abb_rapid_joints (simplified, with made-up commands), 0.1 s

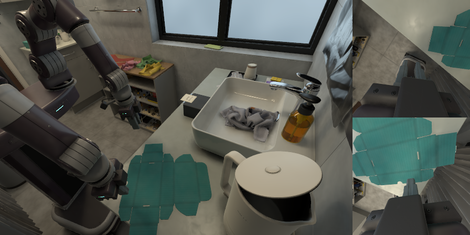R joints -4 47 15 78 16 37 -28, 546 -122 65, 5 17 -98, 33 -93 -14, 0. L joints -8 25 31 96 -12 25 33, 447 153 79, 6 8 -100, 25 -97 -6, 21. Torso joints 701. Base. Camera 816 -295 559, -28 71 -64, 95 31 -7
T_ROB_R: MoveAbsJ [-3.6,47.4,15.4,77.6,15.6,37.0,-27.8], v10, fine, tool0;
T_ROB_R: g_MoveTo 0.0;
T_ROB_L: MoveAbsJ [-8.2,25.4,30.8,96.4,-11.8,25.0,33.4], v10, fine, tool0;
T_ROB_L: g_MoveTo 21.0;
Set_torso [701.0];
Set_base [0.0,0.0,0.0];

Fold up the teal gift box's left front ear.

T_ROB_R: MoveAbsJ [-3.6,47.2,15.6,77.8,15.9,36.6,-28.0], v20, fine, tool0;
T_ROB_R: g_MoveTo 0.2;
T_ROB_L: MoveAbsJ [-16.2,32.0,28.7,87.9,-12.3,29.2,43.9], v400, fine, tool0;
T_ROB_L: g_MoveTo 9.0;
Set_base [0.1,0.0,0.0];
